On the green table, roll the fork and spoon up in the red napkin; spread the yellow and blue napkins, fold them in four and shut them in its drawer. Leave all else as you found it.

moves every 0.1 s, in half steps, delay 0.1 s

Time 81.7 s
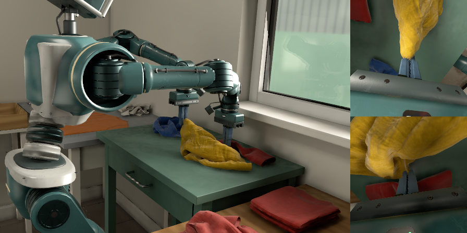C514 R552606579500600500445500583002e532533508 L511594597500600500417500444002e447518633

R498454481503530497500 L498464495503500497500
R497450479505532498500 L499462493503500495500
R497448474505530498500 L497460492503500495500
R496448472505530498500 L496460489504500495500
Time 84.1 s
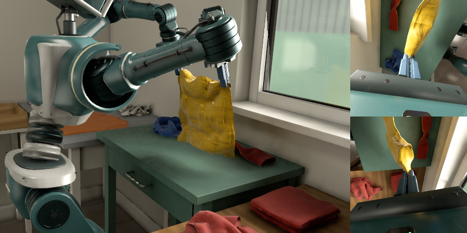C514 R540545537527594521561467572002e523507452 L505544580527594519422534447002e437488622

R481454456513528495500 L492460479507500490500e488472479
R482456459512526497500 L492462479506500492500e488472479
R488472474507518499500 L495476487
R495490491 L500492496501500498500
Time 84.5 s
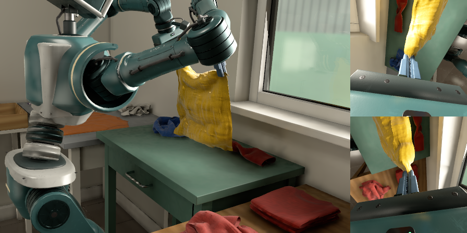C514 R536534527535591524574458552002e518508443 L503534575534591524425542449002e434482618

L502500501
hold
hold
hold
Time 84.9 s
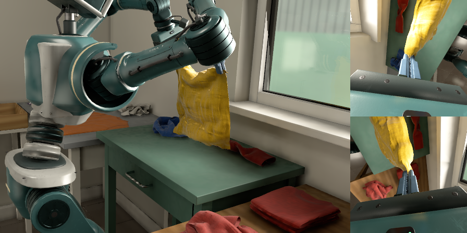C514 R536534527535591523575458551002e518508443 L504534575535591524425542449002e434482618

R524506509502500496500 L522506515501500498500
R549512518503500495500 L542512528503500495500
R560518523504500495500 L552516535504500495500
R558516522504500495500 L550516534504500495500
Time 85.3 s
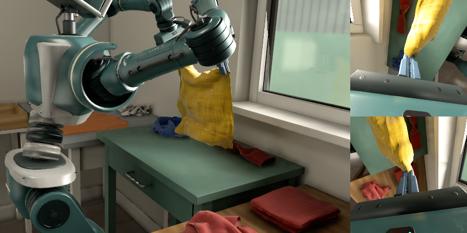C514 R542536529536590524574456551002e520509445 L509536578536590525426544449002e437485618

R552514522504500495500 L547514531505500494500e516512499
R552514522503500493500 L547514531503500493500e514512498
R549516523503500493500e507498514 L546514530503500495500e514512498
R549516523503500495500 L544516529503500495500
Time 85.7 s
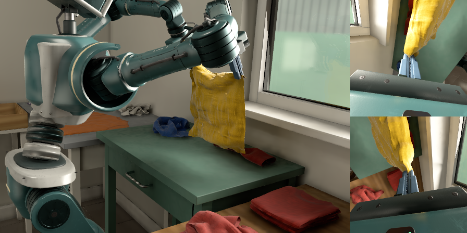C514 R553539534540588527572452550002e522510448 L519539585539588527427548451002e440487618

R545514523 L540516527
R543516522 L540516527
R540516523 L538516527
R540516523 L538516528
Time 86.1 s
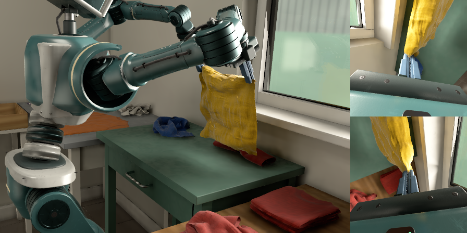C514 R562542539541587527572451549002e524510453 L528542590541587528428550451002e444492618

R538516522 L537516526
R537516519 L535516525
R537518519 L534516522
R535518520 L533516524e517514492
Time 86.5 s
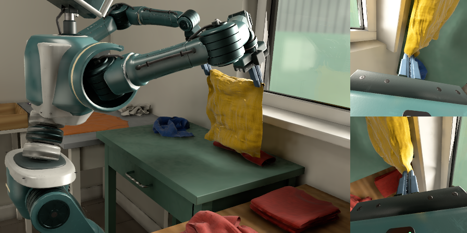C514 R571545544541587528572451549002e527510458 L535546596541587528428550451002e448496618

R532518521 L532516521
R529514518 L528516520
R519510511501500498500 L518510513
hold
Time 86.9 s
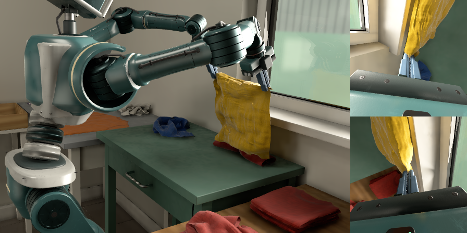C514 R577549548541587528572451549002e529511463 L542549600541587528428549451002e451499617

L500500500503500499500
hold
L500500500
hold
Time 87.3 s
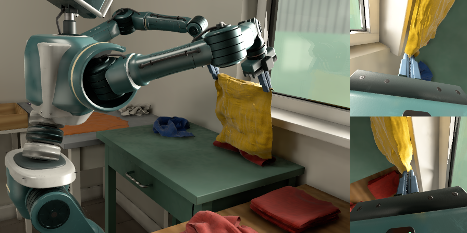C514 R577549548541587528571450549002e529511463 L542549600541586529428550451002e451499617

hold
hold
hold
hold
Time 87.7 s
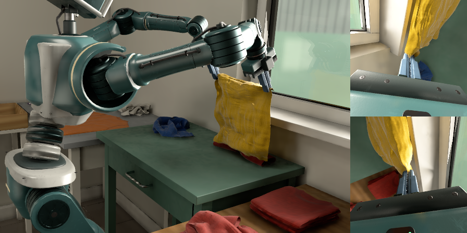C514 R577549548541587528571450549002e529511463 L542549600541586529428550451002e451499617

hold
hold
hold
hold
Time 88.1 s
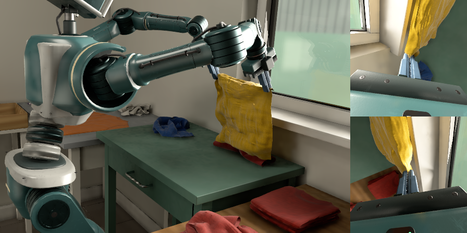C514 R577549548541587528571450549002e529511463 L542549600541586529428550451002e451499617

hold
hold
hold
hold
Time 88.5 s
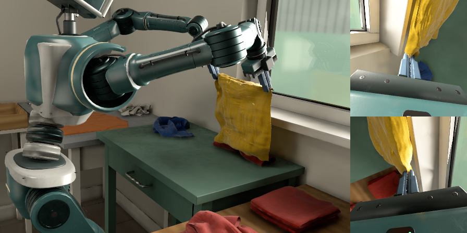C514 R577549548541587528571450549002e529511463 L542549600541586529428550451002e451499617

hold
hold
hold
hold
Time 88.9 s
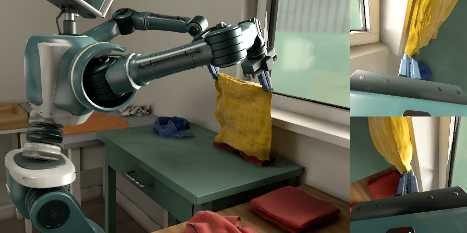C514 R577549548541587528571450549002e529511463 L542549600541586529428550451002e451499617

hold
hold
R499518497 L498518499
R496536494e500506491 L495536497
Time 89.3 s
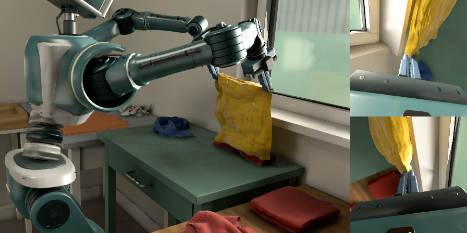C514 R577549548541587528571450549002e529512462 L542549600541586529428550451002e451500617

R493548490 L491548496
R489544490 L487546494
R484546488499500502500 L483546490499500502500
R480546486 L479546488497500503500e498506508
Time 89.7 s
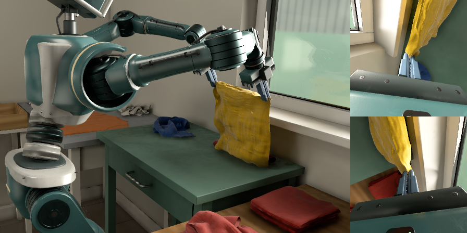C514 R576559546541587528571450549002e529515459 L540559599541586529428550451002e451502619

R475548482498500504500 L474546484497500503500
R468546479498500504500 L470546479498500504500
R464544477498500504500 L465546475498500504500
R463546474498500504500 L463546474498500504500
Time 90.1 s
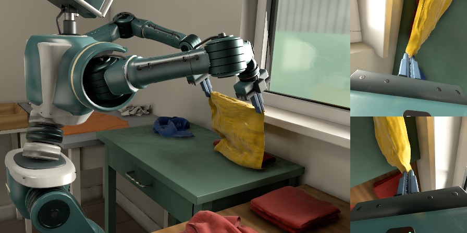C514 R570568542540588527572452550002e528518454 L534569595539588527427548451002e451504621

R462546473498500504500 L463546474
R462546473498502504500 L463546474498500504500
R463544476496500505500 L464544477497500503500e502504501
R464544477496500505500 L464544477496500505500
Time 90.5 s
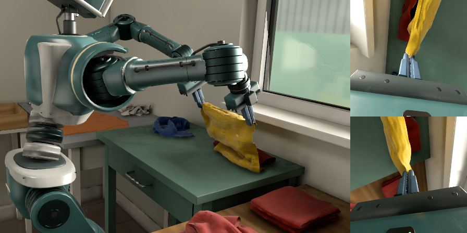C514 R562578537538589526574454550002e526522449 L526578590537589526426545450002e451505622

R464542477 L465542475
R465542475498500504500 L463542474497500505500
R463542474497500505500e491510485 L463542474497500505500
R463542476497500505500 L464542477497500505500
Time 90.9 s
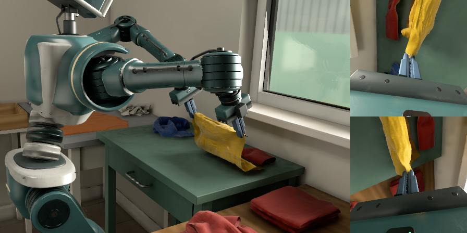C514 R555587532535591524575458551002e525525445 L519587585535591524425542449002e452507622

R464540477498500504500 L465542475498500504500
R465540475496500505500 L465540475497500503500
R465538475496500505500 L465538475497500503500
R464536477497500505500 L466536478497500505500
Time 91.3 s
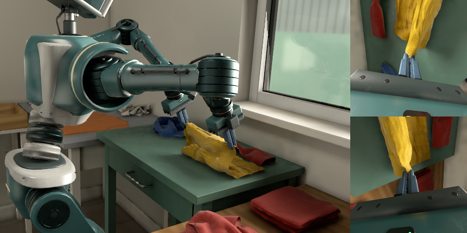C514 R547595527532592522576461552002e523528441 L511595580532592522424539448002e454511622

R466534478498500504500 L466534478497500505500e511510490
R466534478498500504500 L467534476e510510492
R468534479496500505500 L468534479497500503500e510514492
R468532479 L470534479497500505500
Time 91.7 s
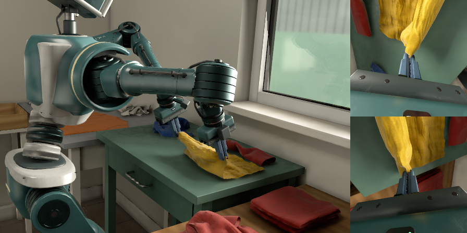C514 R540603522530593520577464553002e521531438 L504603575530593521423536448002e456513620

R470530479497500505500 L472530480497500505500
R470528479497500505500 L470528479498500504500
R472524480 L470524479497500503500
R472522480497500503500 L472522480496500505500
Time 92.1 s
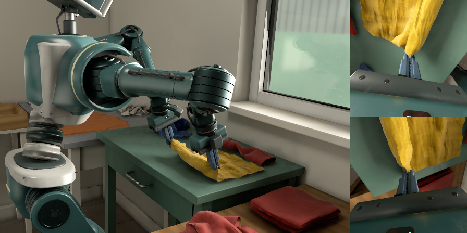C514 R534609518527595518578468553002e519533436 L498609571527594519422533447002e458516619

R472518480498500504500 L472520480
R471516482498500504500 L473516481498500504500
R471514482498502504500 L473514483
R473512481497502503500 L473512483498500504500
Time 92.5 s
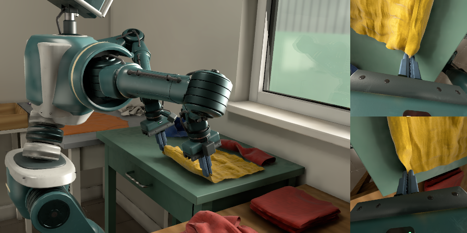C514 R529612514525595517579470554002e518535434 L493612567525595517421530446002e459519618

R475510482497500503500 L473510481
R476508485498500504500 L477506483498500504500e506498487
R484504491 L485504489e503498493
hold
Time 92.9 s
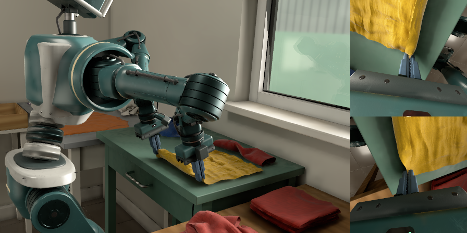C514 R523614510523596515580472554002e515537431 L487614563522596516420528446002e460520616

hold
hold
R498502499500500500520 L500502500500500500520
R497504497 L498504499
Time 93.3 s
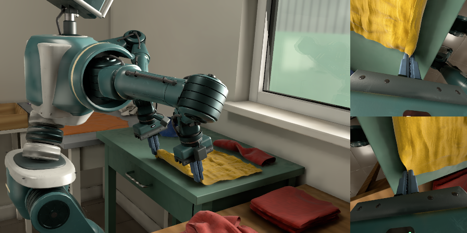C514 R523614510523596515580473554003e515537431 L487615563522596516420527446002e460520616

hold
R498500499 L498500499
R498494499495500506500 L497494497497500503500
R497488497491500514500 L495488496495500506500
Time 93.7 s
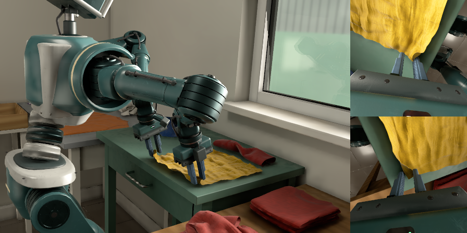C514 R522615510522596515580473554022e515536431 L486615563522596516420527446022e460520616

R498480495488500516500 L493478497495500506500
R496474494488500516500 L491472496495500506500
R496468494488500516500 L489470495494500508500
R495468496490498517510 L492470498494498508510
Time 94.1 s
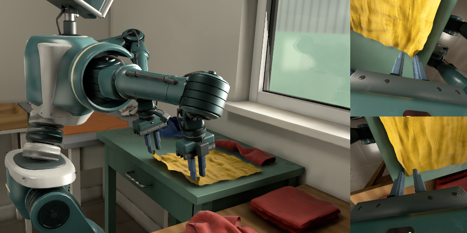C514 R521611509512599508582485555022e516535432 L485611562518598513419522445022e459518618

R495468506492492512500 L492470512495488502500
R494470522496486505500 L490472526495476497500
R492468541498482499500 L483472547495468496500e462476540
R489468557498480499500 L479472565495466496500e448474551
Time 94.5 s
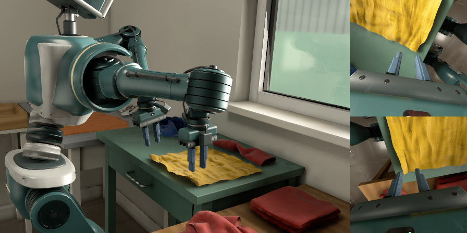C514 R520604511504600503579495562032e520531437 L482604565515598510426518435032e452514625

R487466571500480500500e545478574 L475472579495466496500e432476561
R486468582500482500500 L472474589495466496500
R485470585501482498500 L472476593496468494500
R484474587501480498500 L475480592498468495500
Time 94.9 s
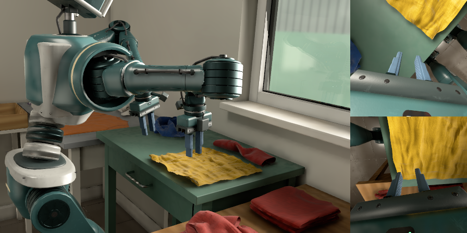C514 R517597526504600503569495572032e530526455 L477598582516598510445518419032e436510639

R486480584500480500500 L479484583497468497500
R488486578500480500500 L483490576495466496500
R491490573501478498500e512484578 L488496565494466493500e431502530
R491492566499476497500 L491498558496468489500
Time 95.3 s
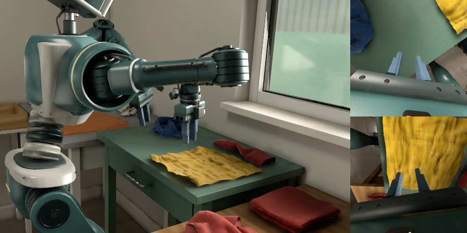C514 R514593543504600503558495582032e534523473 L473595599517598511466516407032e419510648

R495494564500474496500 L495500553497470488500
R493496563500472496500 L495502553496470489500
R495496564500472496500 L496502551496468489500
R495496564500474496500 L496504551497468488500
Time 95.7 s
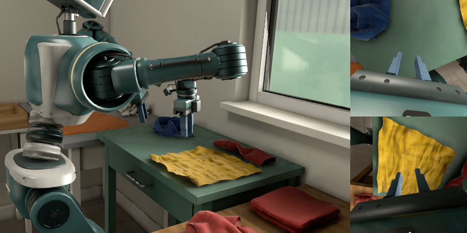C514 R513592556507600503541494591032e534522487 L472595611522597512489515402032e408513652

R496496562502474496500 L497506549497470488500
R496496562502474496500 L500506548496470489500e453536516
R496498562500474496500 L501508547496468489500
R496498562500472496500 L501510547497468488500
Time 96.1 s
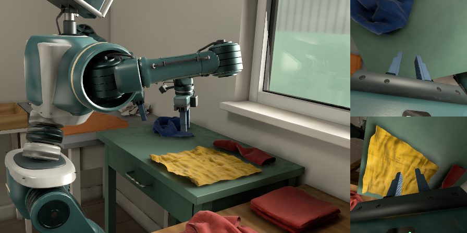C514 R512591569509600505523493597032e533522499 L472597621527595515513512402032e398520654

R498498561500472496500 L504512544495470487500
R498498561500474496500 L506514540494470489500
R498498561500474496500 L507518538496468489500
R498498561499474497500 L507520536497468488500
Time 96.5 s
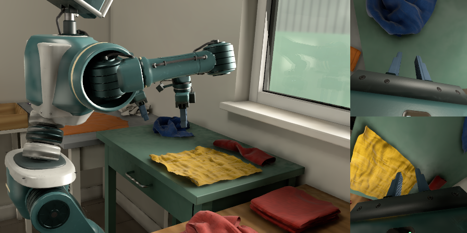C514 R511590582511599506503494600032e530523511 L473599630531593519536507407032e394524655

R499498559499474497500 L508522535497470488500
R499500555502474496500 L510522531496472489500
R499500535502484496500 L507516519497482492500
R500500513501494498500 L504506506
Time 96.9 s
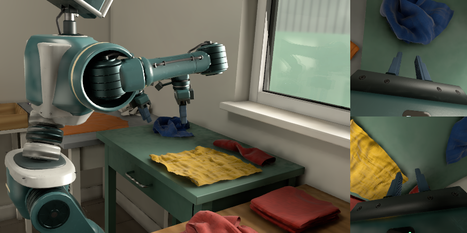C514 R511590594511599507484494599032e526524519 L475604637534591523555500416032e393527656

hold
hold
R506500511504514506497
R510502522506526511497e496502509
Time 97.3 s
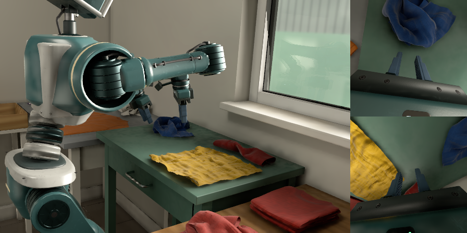C514 R511590595512599508483494598032e526524520 L475604637535591523556500417032e393527656

R511504529507532514500e494506513
R509504528508532512500e496514514
R509504528508532512500e497518512
R509506528508532512500
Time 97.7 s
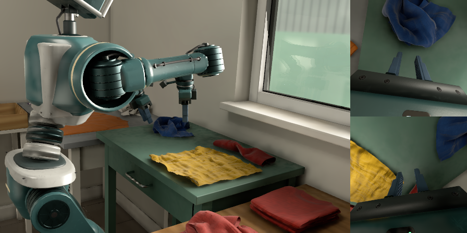C514 R513591600505599510505490599029e525526522 L475604637535591523556500417032e393527656

R509508528508532512500
R508508530508532512500
R506508529507532514500
R507510528507532514500
